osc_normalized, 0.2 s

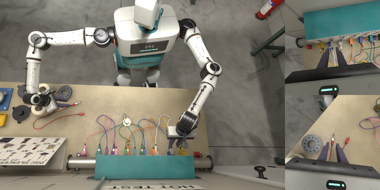R 272 -538 80, -11 41 -91, 96 29 1, 30. L 661 51 269, 33 -7 -94, -19 -98 0, 29. Base. Camera 654 -210 1214, -30 15 -94, 19 98 9

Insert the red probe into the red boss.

[-0.007, 0.027, -0.063, 0.000, 0.000, 0.000, 0.54, 0.000, 0.000, 0.000, 0.000, 0.000, 0.000, 0.55, 0.000, 0.000, 0.000]
